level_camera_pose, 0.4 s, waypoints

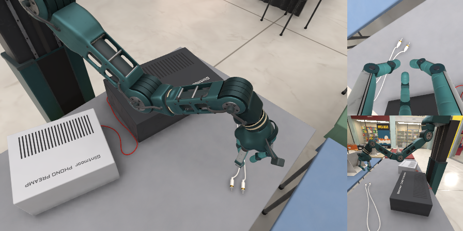R 241 576 303, 8 99 -7, -97 9 20, 24, tips 0 -20 153, 17 10 153, -18 10 153. Base. Camera 1563, 4 79 61, 100 -6 0
R560644326508599493403509520024t500500500i500500500m500500500 B500500500

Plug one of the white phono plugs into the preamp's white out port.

R562674323500600500403500524024
